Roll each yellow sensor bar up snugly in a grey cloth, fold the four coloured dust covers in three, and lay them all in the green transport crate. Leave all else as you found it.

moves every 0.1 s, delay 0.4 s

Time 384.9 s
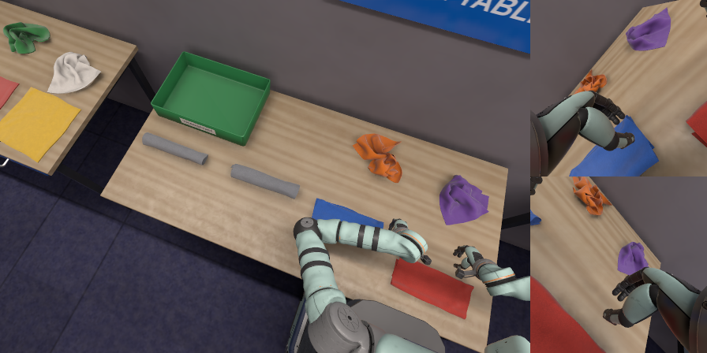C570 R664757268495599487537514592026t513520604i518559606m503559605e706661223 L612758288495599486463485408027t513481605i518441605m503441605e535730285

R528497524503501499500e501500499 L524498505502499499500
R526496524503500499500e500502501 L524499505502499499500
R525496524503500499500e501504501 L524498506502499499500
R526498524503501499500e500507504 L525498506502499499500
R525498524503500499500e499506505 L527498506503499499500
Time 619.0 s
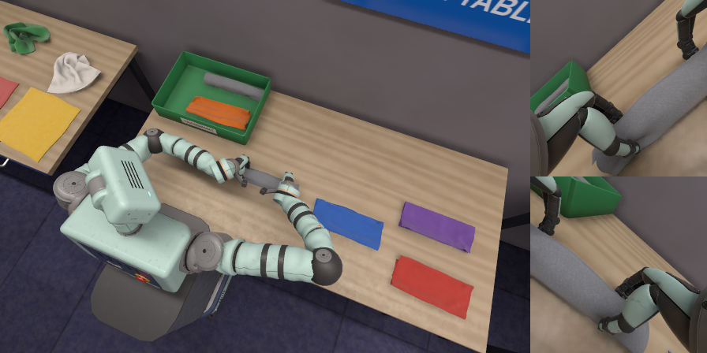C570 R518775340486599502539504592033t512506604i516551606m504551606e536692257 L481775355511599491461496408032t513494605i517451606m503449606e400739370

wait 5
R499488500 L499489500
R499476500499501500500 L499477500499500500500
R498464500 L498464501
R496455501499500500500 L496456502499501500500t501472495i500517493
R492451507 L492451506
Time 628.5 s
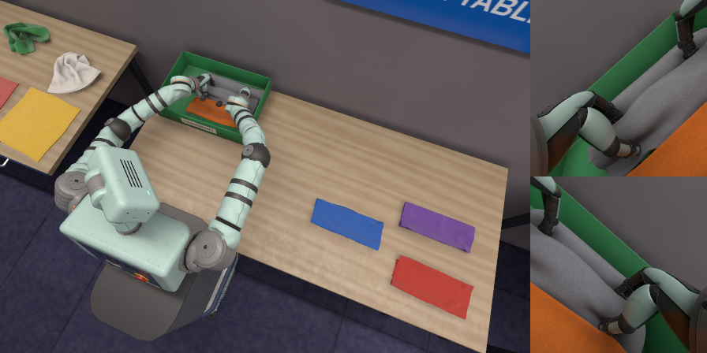C570 R478773438495597524538479590032t511504604i517549606m504549607e493709339 L441774453521597513461520410032t514496604i517452606m504451606e362743383

hold
hold
hold
hold
hold
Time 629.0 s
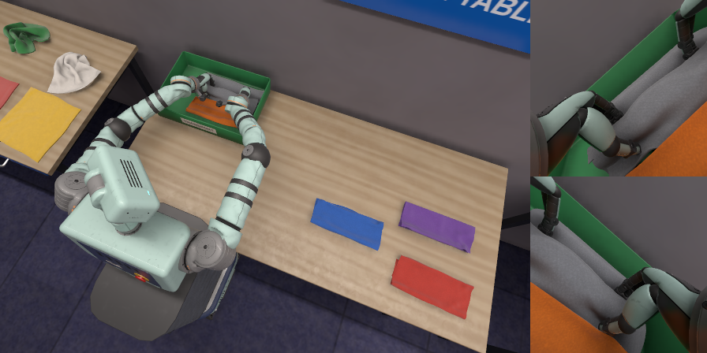C570 R478773438495597524538479590033t510504604i517549606m504549607e493709339 L441774453521597513461520410032t514496604i517452606m504451606e362743383

hold
hold
hold
hold
hold
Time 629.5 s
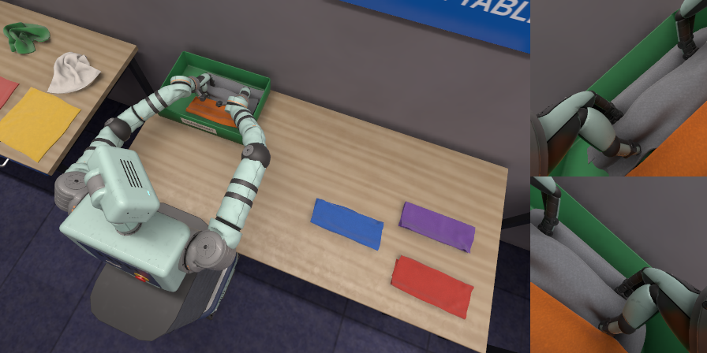C570 R478773438495597524538479590033t510504604i517550606m504549607e493709339 L441774453521597513461520410032t514496604i517452606m504451606e362743383

hold
hold
hold
hold
hold
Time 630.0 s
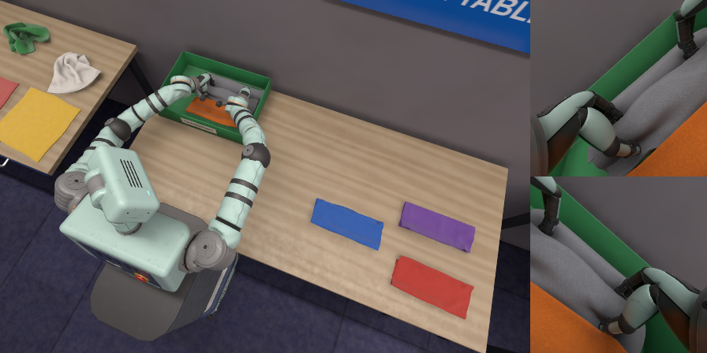C570 R478773438495597524538479590032t510504604i517549606m504549607e493709339 L441774453521597513461520410032t514496604i517453606m504451606e362743383

hold
hold
hold
hold
hold
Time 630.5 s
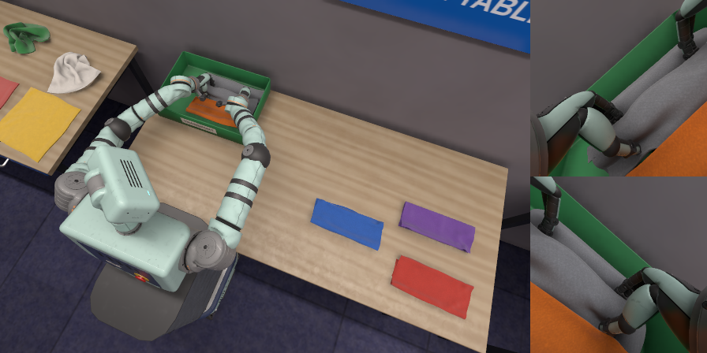C570 R478773438495597524538479590032t510504604i517550606m504549607e493709339 L441774453521597513461520410032t514496604i517453606m504451606e362743383

hold
hold
hold
hold
hold
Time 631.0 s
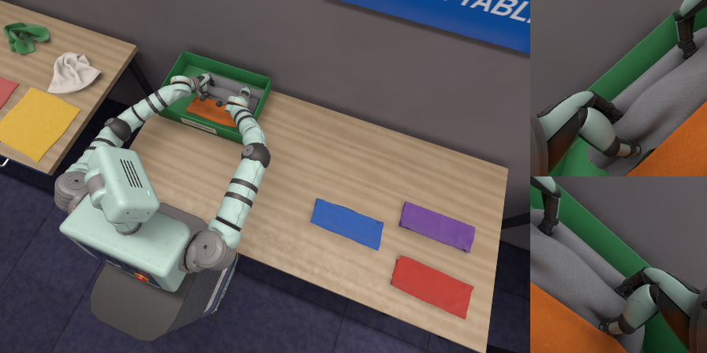C570 R478773438495597524538479590032t510504604i517550606m504549607e493709339 L441774453521597513461520410032t514496604i517453606m504451606e362743383

hold
hold
hold
hold
hold
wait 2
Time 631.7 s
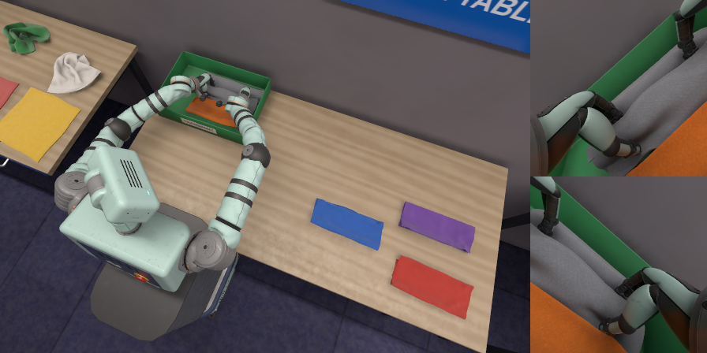C570 R478773438495597524538479590032t509504604i517550606m504549607e493709339 L441774453521597513461520410032t514496604i517453606m504451606e362743383

hold
hold
hold
hold
hold
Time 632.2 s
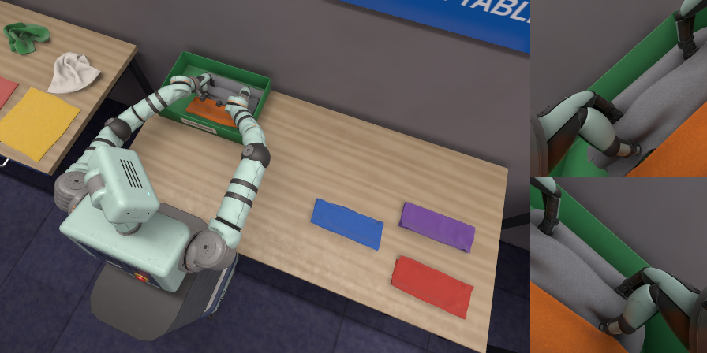C570 R478773438495597524538479590032t510504604i517549606m504549607e493709339 L441774453521597513461520410032t514496604i517453606m504451606e362743383

hold
hold
R500500496 L499498497501499500500
R500500494t504528497i500487495m500494496 L499498495t500473497i500510496m500505498
Rt503517499i500503499m500507499 L499498496t499484499i500495499m499493499
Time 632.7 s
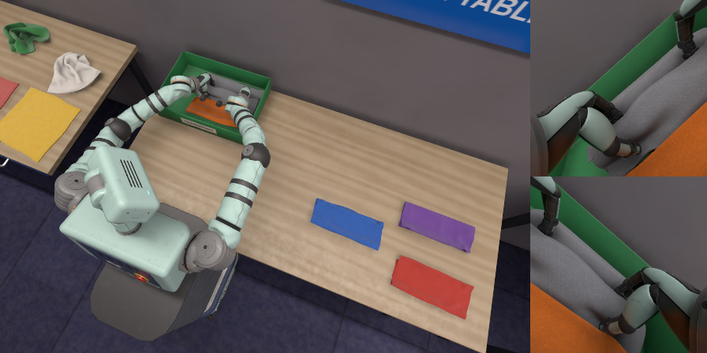C570 R478773438495597524538479590032t510504604i517549606m504549607e493709339 L441774453521597513461520410032t515496604i517453606m504451606e362743383

Rt502507500i500516499m500514499 Lt498493500i500481500m499485499
Rt501504500i499517499m500517499 Lt498496500i500484499
Rt501501500i499515498m500516498 Li500484499m499484499
Rt501499500m500513498 Li500492499m499488499
Ri500502499 Li500497500m500491499
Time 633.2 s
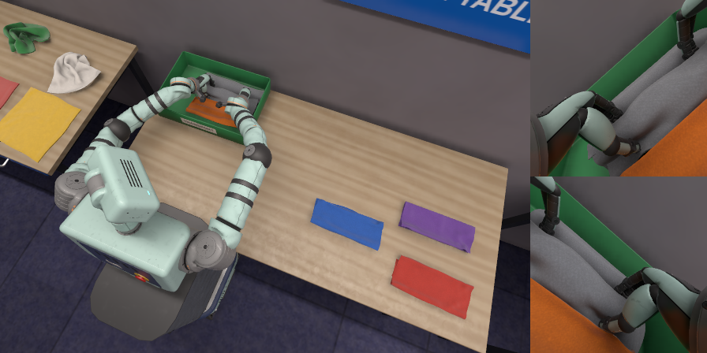C570 R478774436495597524538479590033t512508604i518554607m504553606e494708339 L441774452521597514462521410033t514492605i518447606m504446606e361744383

Ri500499500m500505499 Lm500497500
Rm500502500
Rm499500500 Lm500501501
Rm499499501 Lm500502501
Rm499498501 Lm500502501
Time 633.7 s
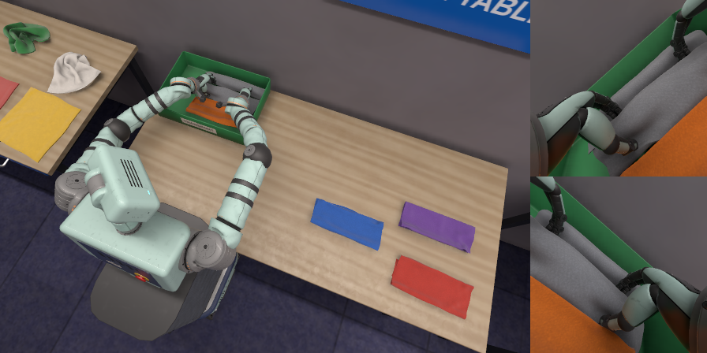C570 R478774437495597524538479590049t513510604i517570605m504574604e494708339 L441774452521597514462521410048t513490605i518431605m503428604e361744383

Rm500497501 Lm500502500
R500499497m500497501 L501498498m500502500
R500499496m501497500
hold
L500499498
Rm500499500
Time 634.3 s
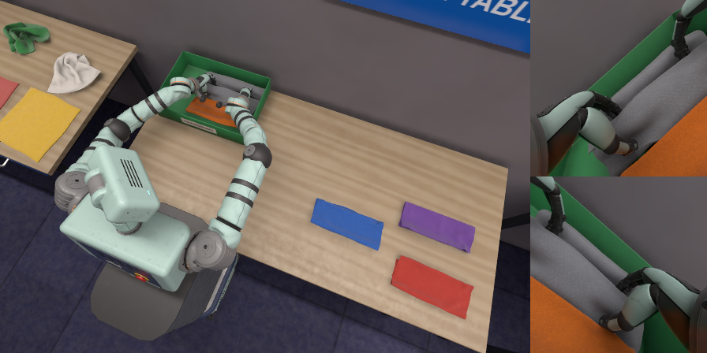C570 R478774437495597524538479590048t513510604i517569605m503571605e494708338 L441774452521597514462521410047t513490605i518431605m503430605e361744383

hold
R500498498 L500497498
R500494498 L500493498
R499489498e497494501 L499489499
R498483498 L499483498
R498479498 L499479497500501500500
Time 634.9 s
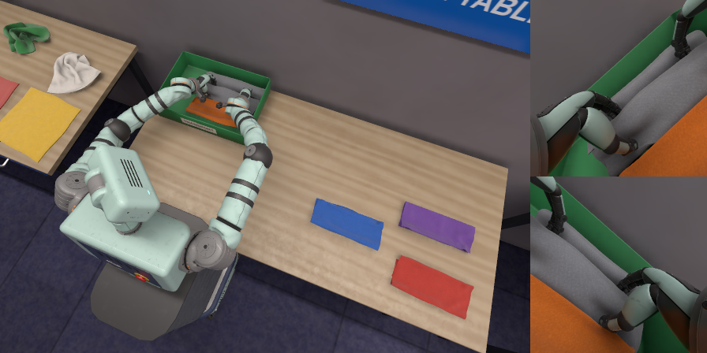C570 R479774436495597524538479590046t513510604i517569605m504569605e495708338 L441774452521597514462521410046t513490605i518431605m503431605e361744383

R499477497 L499478497499501501500
R499478496499500501500 L499478497
R499478496497500501500 L499477496498500501500
R499479495496500501500 L498478495496500502500
R498482494497500502500 L498482495496500502500e504486504
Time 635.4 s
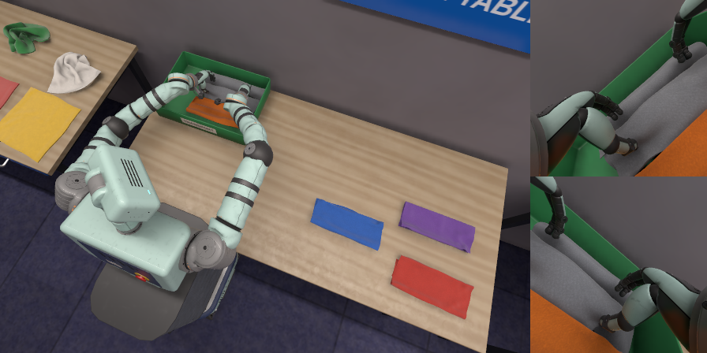C570 R478765436496597524538479590046t513510604i517569605m504568605e495702337 L441765451521597513461520410046t513490605i518431605m503431605e361741384

R498487495497500502500 L499487496497500501500
R499492497 L499492497
hold
hold
hold
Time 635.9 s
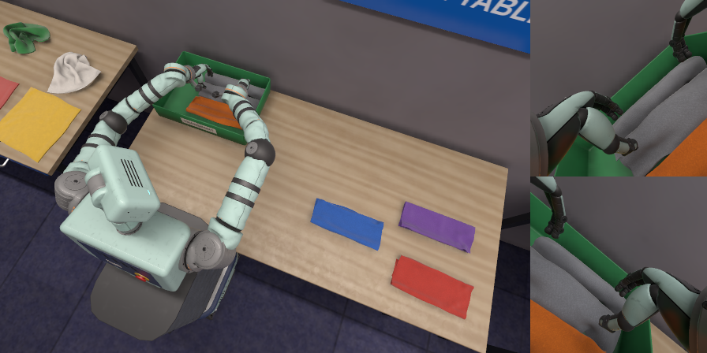C570 R477756434492598519539485591046t513510604i517569605m504568605e496696336 L440756450518598508461514409046t513490605i518431605m503431605e361735386

R502492490499501498500t500506500i500494500m500495500 L497492493500499503500t500495500i500506500m500506500
R503485480497501496500t500511500i500489500m500489500 L492485485500499505500t500489500i500511500m500511500
R504479469495501494500t500503500i500496500m500497500e508475489 L488479476500499507500t500498500i500501500m500501500
R504477461493501493500t500506499i500497500m500499500e509469484 L486478469500499509500t501491499i500505499m500503499
R503482458494501494500t499500500i500499500m500498500 L487482465500499508500t500498500i500504500m500504500
R500489457495500497500t500503500i500496500m500495500 L490489463500499506500t500496500i500505500m500505500
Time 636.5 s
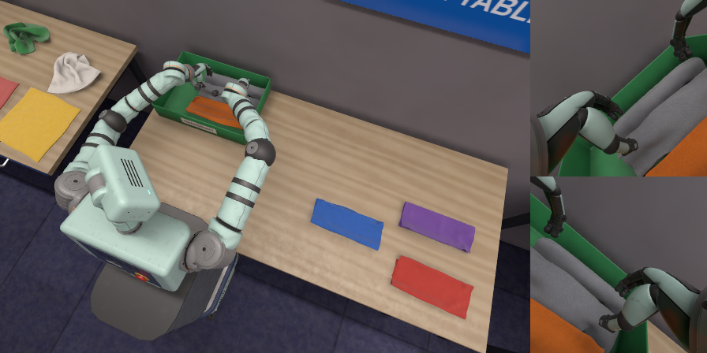C570 R478753432495598517539486591042t513512604i517566605m504566605e498692334 L439753448515599507461513409042t513488605i518434605m503434606e360733387

R499495457496500499500t500503500i500496500 L492495461t500497500i500504500m500505500
R498498456t500504500i500496500m500496500 L493498459498500502500t500493499i500504499m500502499
R496500455497501500500t500504500i500498500m500499500 L493500457t500499500i500502500m500502500
R495501454t501512497i500493498m500496499 L494502455498500501500t500496499i500503499m500502499
R494504453497500501500t500499500i500501500m499500500 L494504452497500501500t501490497i499507498m500504499
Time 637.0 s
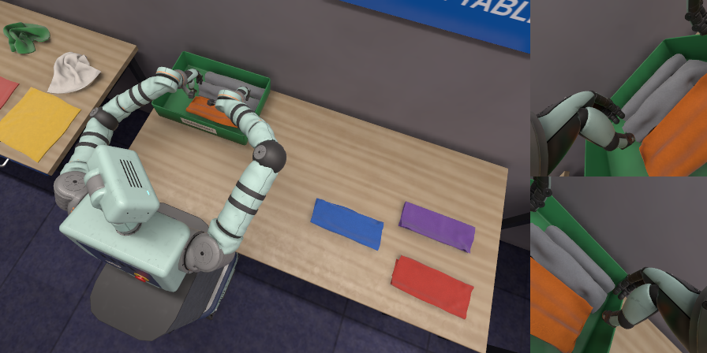C570 R479746413503599510539490592030t513518604i517561605m504560605e504679325 L433745433504600509462510408027t513481604i518441605m503441605e355731387

R493506454t500505499i500496500m500497500e508491484 L495505452t500501500i500499500m500500501
R494506462t499495502i500503502m500501501 L497505460498500501500i500497501m500499501
R494505472t500502500i500499500m500499500 L498505470
R496503485t500497501i500502500m500501500 L499503484m500499500
R499500495m500501500 L499500495498500500500
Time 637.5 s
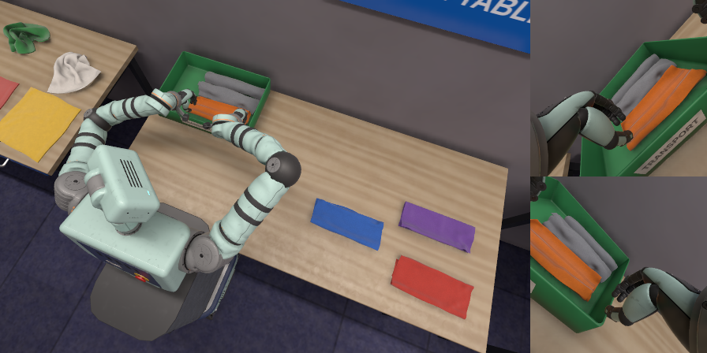C570 R477746388503600506539493592016t514527603i517554604m503556605e512673314 L429747409502600507461507408017t513474603i518446604m503445604e349732387

hold
hold
hold
hold
B500498500
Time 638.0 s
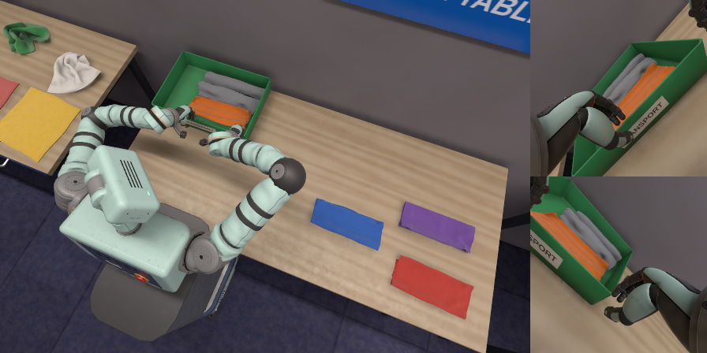C570 R474749376503600505540494592020t513523604i517556605m503556605e514670309 L428749396502600505461505408022t513478604i518443605m503444605e348730387

B499493500
B498487500
B497479500
B497471499
B496465499
B495459500
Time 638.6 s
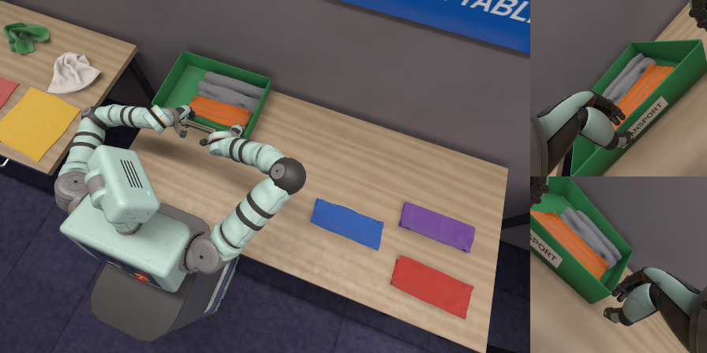C570 R475749376503600505540495592021t513523604i517557605m503556605e516670308 L429749396502600504461505408022t513478604i518443605m503443605e351730386

B494452500
B493447499
B492443499
B492439499
B492436499
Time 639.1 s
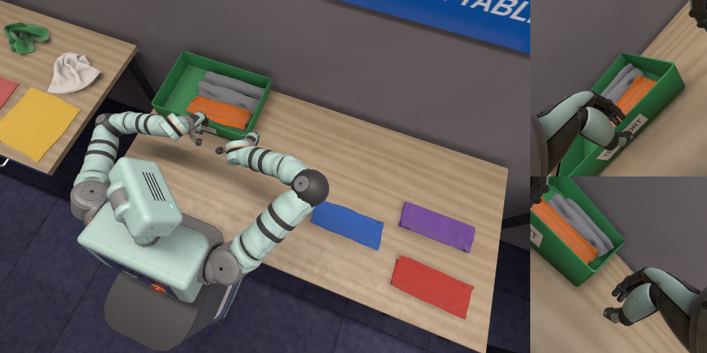C570 R492749366503600505540495592021t513523604i517557605m503556605e535670297 L446749386502600504461505408022t513478604i518443605m503443605e369730376

B492433498
B491431498
B491430499
B491430499
B491431499
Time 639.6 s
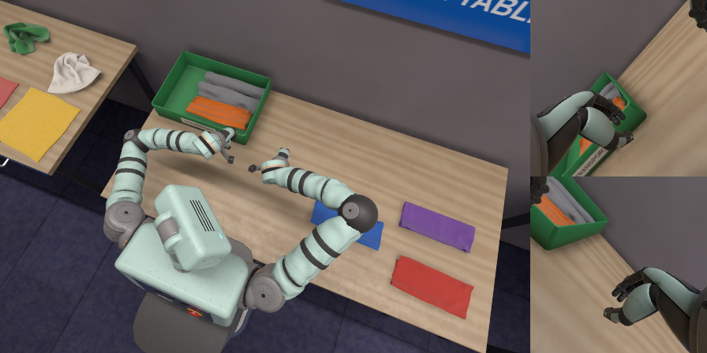C570 R519749350503600505540494592021t513523604i517557605m503556605e558670284 L472749371502600504461505408022t513478604i518443605m503443605e393730362

B492432499
B492434499
B492437499
B493441499
B493446499
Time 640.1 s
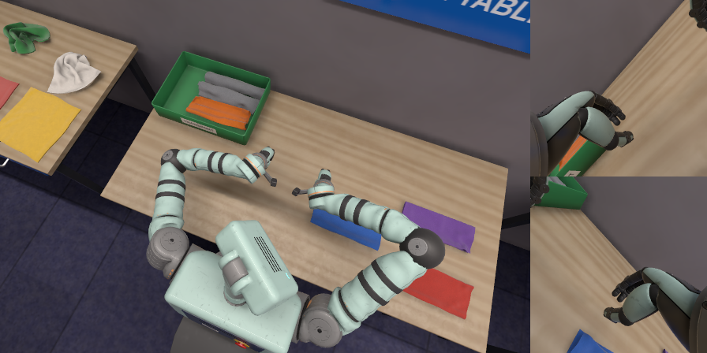C570 R556749328503600505540494591021t513523604i517557605m503556605e598670260 L510749349502600505461505408022t513478604i518443605m503443605e433730339

B493451499
R497498500 B494456499
B496462500
B497469500
B497476499
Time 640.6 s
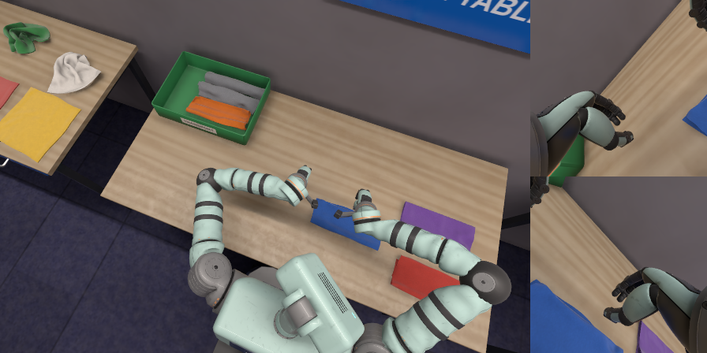C570 R583749313503600505541495591021t513523604i517557605m503556605e621670246 L537749334502600505460505408022t513478604i518443605m503443605e457730326

B497483499
B499491500
hold
hold
hold
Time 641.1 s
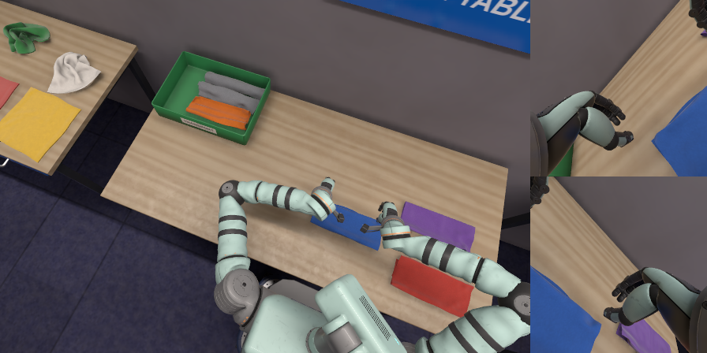C570 R601749302503600505541495591021t513523604i517557605m503556605e640670235 L555749323502600504460505409022t513478604i518443605m503443605e475730315

hold
hold
R502504499499499500500t500497500i500502500m500502500 L502503498t500502500i500498500m500498500
R504510501498499501500 L504510499499499501500
R506517502498498502500 L505517499497498501500
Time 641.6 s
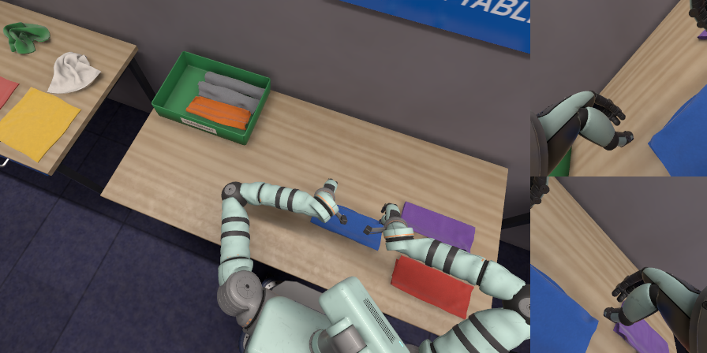C570 R602749302503600505541495591021t513523604i517557605m503556605e640670234 L555749323502600504460505408022t513478604i518443605m503443605e476730315

R507521503498498502500 L506521499497498501500
R506523502498498501500 L506523499498499501500
R505524501498498501500 L504523498498499501500
R503524501498500501500 L501524498498500501500
R500524500498500501500 L500524498498500500500
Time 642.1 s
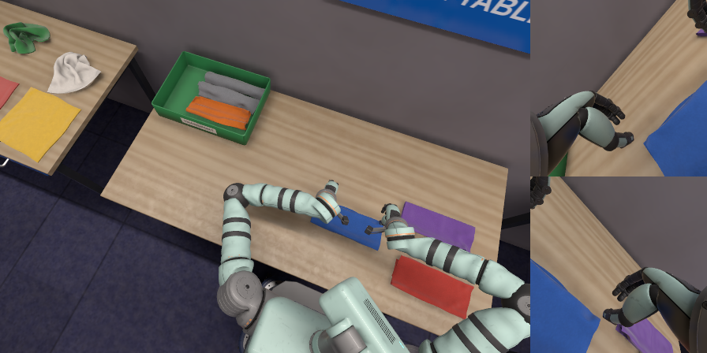C570 R604754302501600502539497592026t513520604i517558605m503558605e642673235 L557754322501600502461502408025t513479604i518442605m503442605e478733314

R499524500 L500524499499500500500
R500524500499500500500 L499523499499500500500e499519492
R500519499 L499518498
R500513499 L500513498500500500500
R499505499e498504504 L500506499
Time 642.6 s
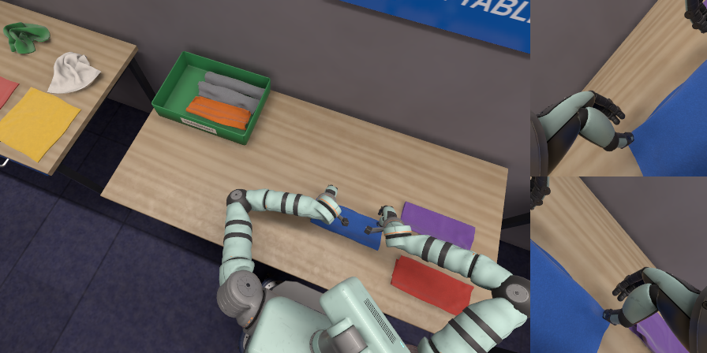C570 R606769304499600497537503593026t513520604i517559605m503558605e644685241 L559769322499600498463497407025t513479604i518442605m503442605e478743311

R499501498e499501502
Re500502501
hold
hold
hold
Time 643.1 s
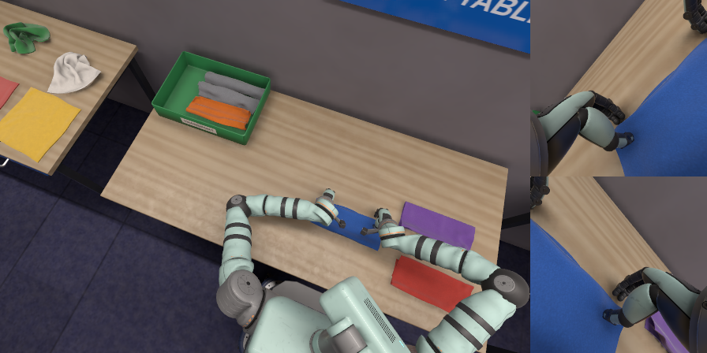C570 R606777304499600497537503593026t513520604i517559605m503558605e644689243 L559777322498600497462497407025t513479604i518442605m503442605e478748309

hold
Rt500505500i500496500m500495500 Lt500496500i500504500m500505500
R500499500
R500499501i500496500m500495500 L500498500i500504500m500505500
R500499501t500505500i500496500m500495500 Lt500497500i500505500m500506500
R500499501t500504500i500496500m500495500 L500499501t500497500m500506500
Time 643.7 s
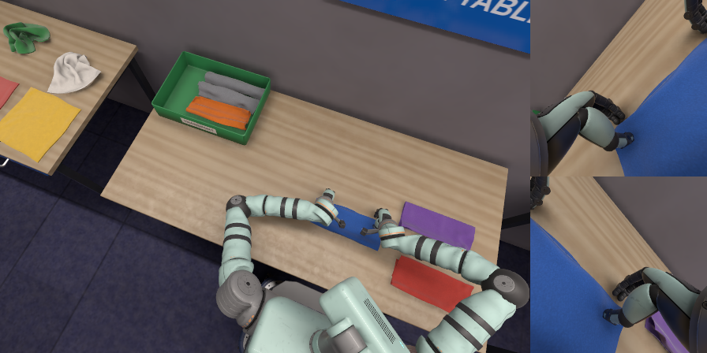C570 R606777304499600497537504593025t513521604i517558605m503558605e644689243 L559777322499600497463497407024t513479604i518442605m503442605e478748309

R501499501t500505500i500496500m500495500 L500501501i500505500m500506500
R501500500t500505500i500495500m500495500 L500502500t500497500i500505500m500506499
R500501500t500506500i500495500m500495500 L499503499t500496500i500505500m500505500
R500501500t500506500i500495500m500494500 L499504499i500505500m500505500
Rt500502500i500494500m500494500 L500503500t500496500i500506500m500505500
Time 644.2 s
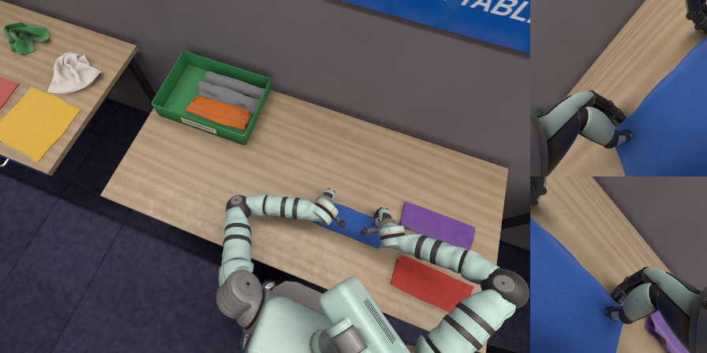C570 R606777304499600497537504593012t513526605i517552605m503550605e644689244 L559778323499600497463497407012t513474604i518449605m503451605e478748309

Rt500502499i500494500m500493499 Lt500501500i500507499m500506499
Ri500493499m500493499 Li500508499m500506500
Ri500492498m500494499 L499503499t500498499m500503499
Rt501509498i500495498m501497498 L499502499t501490498i499506498
Rt502516496i499492497m501496497 Lt501483496i499508497m501503498
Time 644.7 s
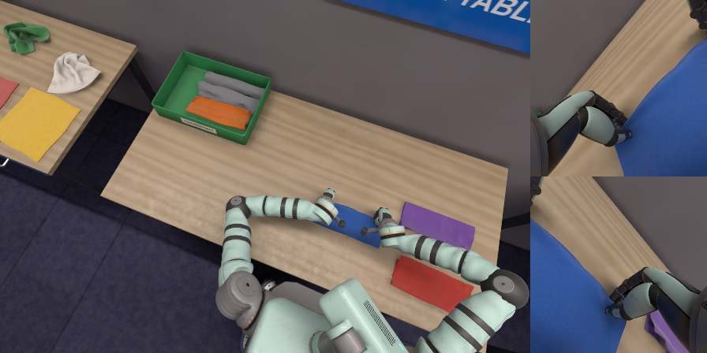C570 R606777304499600497537503593006t512526606i518546606m503544607e643689244 L559777322499600497463497407006t513474605i518454606m503457606e478748309

Rt502523493i499490495m501494496 Lt502479494i499509496m501505497
Ri499490496 Li499509496m501506497
Rt503520493m500494497 Lt501481494m500507497
Rt503520493i498491496
Li496510496
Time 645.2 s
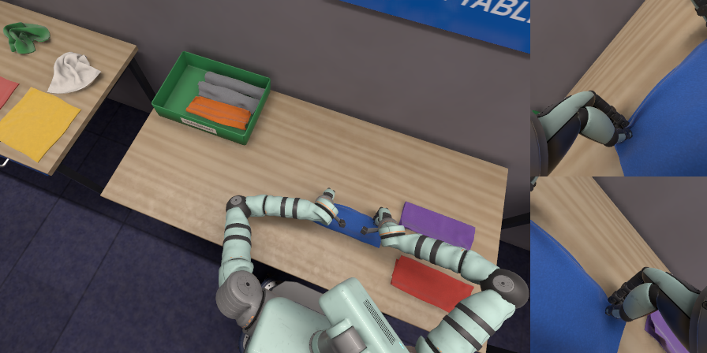C570 R606777305499600497537503593000t512529605i518540605m504540605e643689244 L559778323499600497463497407000t513471605i519460605m504460605e478748309

Rt502520493 Lt501481493i496510495m502507497
R500500500 L500501499
R500497500t501520493m502494498 L499498499i497511495
R500494499 L498494499
R499488498m501494497 L498488499
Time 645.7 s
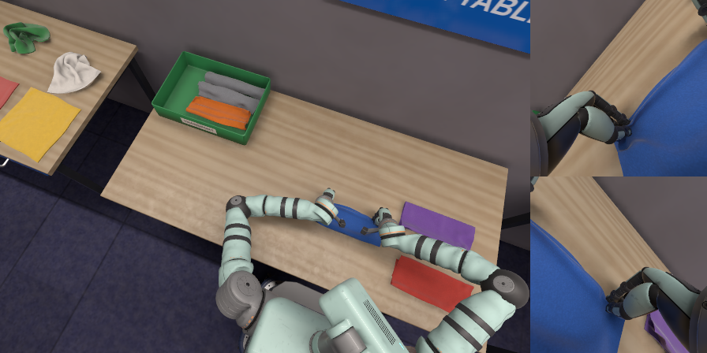C570 R606777304499600497537503593000t513530605i522539605m503539605e644689244 L559777323499600497463497407000t514470605i520460605m502461605e478748309

R498484497500500501500 L498483498
R498482496t501519493m499493496 L498482497
R498483495 L498482496
R497483494499500500500 L498483495499500501500
R497484493 L498484493
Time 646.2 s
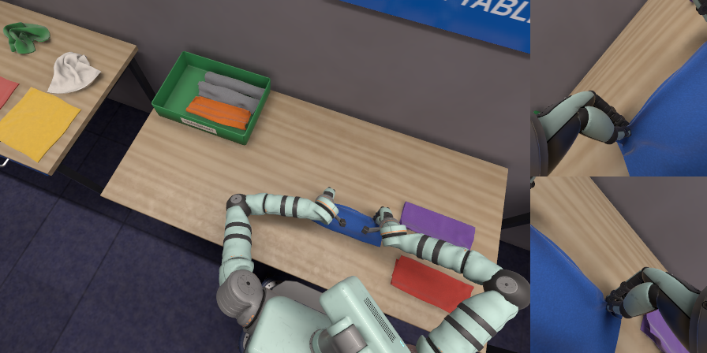C570 R606773304498600497537504593000t513532605i522539605m504539606e644686242 L559773323499600497463497407000t513470605i517461604m505461606e478745310

R498487493t501519492 L498487493
R498491494499500500500 L498490495499500500500
R498494497 L499494497
hold
hold
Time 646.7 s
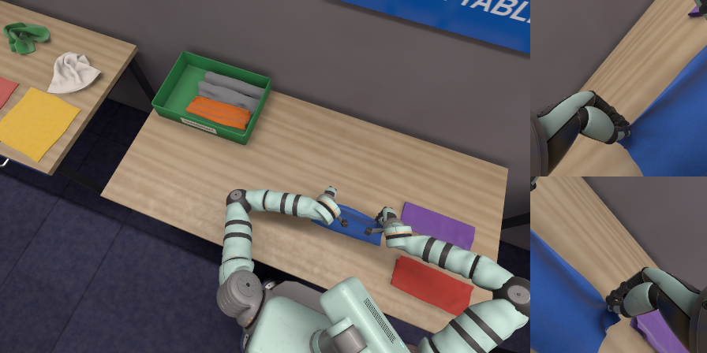C570 R605765301498600496537505593000t513533605i522539605m503539606e644681238 L558765320498600496462496407000t513470605i517461604m505461606e478740312

R500499499
hold
L499498498
R499497498 L499497498
R498492495 L498492495
R497485491 L497485491
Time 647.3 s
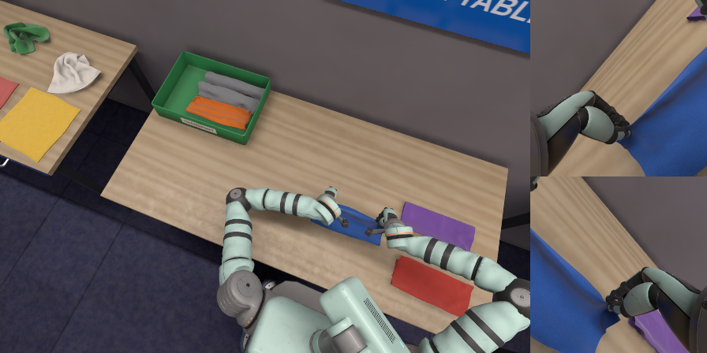C570 R605764301498600495537505593000t513533605i522539605m503539606e644680237 L558764319498600495462495407000t513470605i517461604m505461606e478739313

R496478487501500500500 L495477487
R495473486 L494471486501499500500
R495470488501500499500e496481487 L495469488
R496469492 L496469492501500500500
R496468497 L497468497e501477503
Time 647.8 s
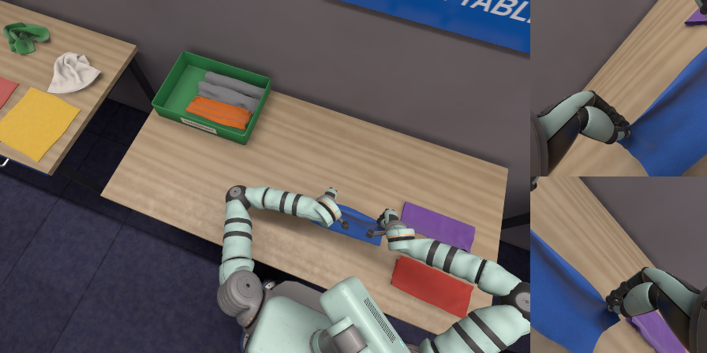C570 R604758297498600496537505593000t513533605i522539605m503539606e645676234 L557758316498600496462495407000t513470605i517461604m505461606e478733314

R497468500501501500500 L497467500e501479502
R498467501 L497467501501500500500
R498467501501500499500 L498467502
R498466502 L498466502501500499500
R498466503501500499500 L497466502502500499500
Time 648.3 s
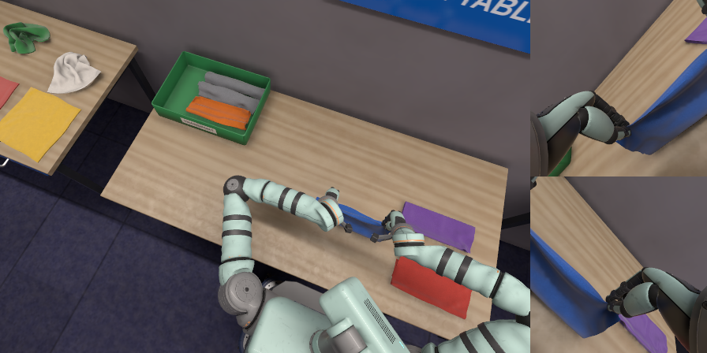C570 R602741294498600498538502593000t513533605i522539605m503539606e643666226 L555741313499600497463497407000t513470605i517461604m505461606e479717317

R497467503502500499500 L497467503502500499500e499484499
R497468504503500499500 L497468505502500499500e501486498
R497468507503500499500 L498468506503500499500e500485498
R497469508503500499500 L498469507503500499500e500486498
R497469509503500498500 L497469509504500499500e500488498
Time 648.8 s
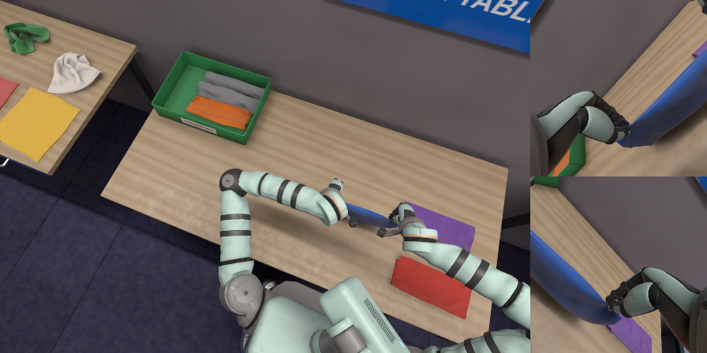C570 R601724296500600500538500593000t513533605i522539605m503539606e641660220 L553723315500600500463500407000t513470605i517461604m505461606e478704316

R497470510503500498500 L497470510504500499500e502490498
R498476508503500499500 L497475508503500499500e502494499
R498483505503500499500 L498483505502500499500
R499490502 L499491502
hold
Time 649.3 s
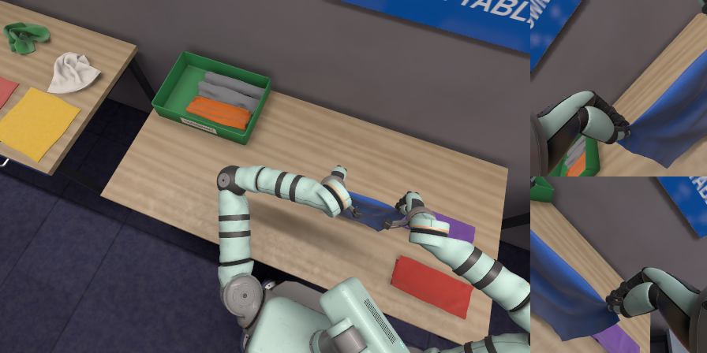C570 R600707301502600506538494592000t513533605i522539605m503539606e637655219 L552707320502600506463506407000t513470605i517461604m505461606e477695315

L500498499501500500500
hold
hold
hold
hold
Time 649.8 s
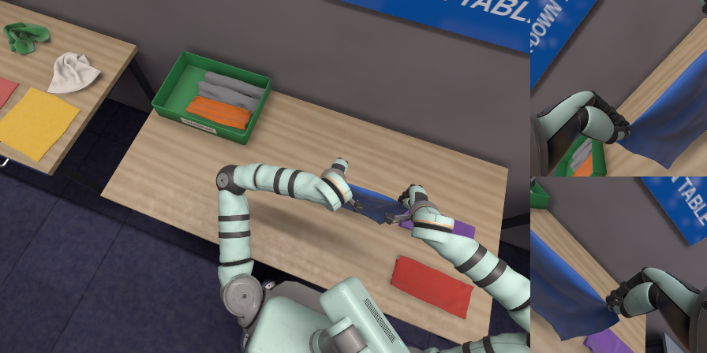C570 R599703303503600508538491592000t513533605i522539605m503539606e636655219 L552703322503600508463509408000t513471605i517461604m505461606e477694315

hold
hold
hold
hold
hold
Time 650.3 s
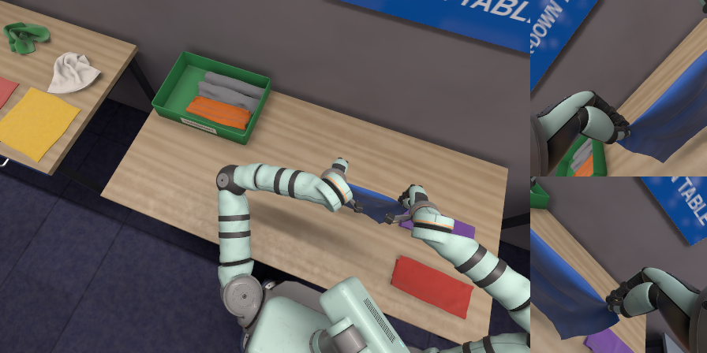C570 R599703303503600508538491592000t513533605i522539605m503539606e636655219 L552703322503600508463509408000t513471605i517461604m505461606e477694315

hold
hold
hold
B500501500
B501506500
